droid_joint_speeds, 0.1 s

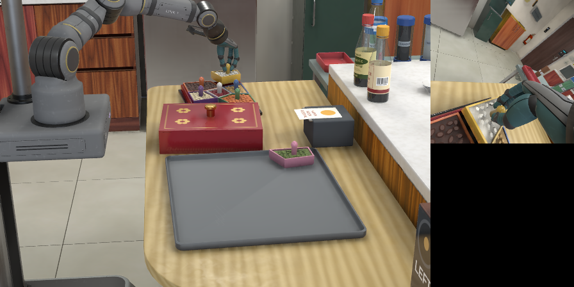R joints -67 66 -54 61 69 41 -29, 533 420 87, -2 1 -100, 79 62 -1, 6, tips 12 29 104, 20 47 105, 5 49 105. Torso joints 477. Base. Camera 338 -1766 745, 6 92 -39, 100 -8 -1

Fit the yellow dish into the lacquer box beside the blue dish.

[0.02, 0.03, 0.03, -0.01, 0.01, -0.03, -0.02, 1.00, 0.000, 0.000, 0.000, 0.000, 0.000, 0.000, 0.000, 0.000, 0.000, 0.000, 0.000, 0.000, 0.00]
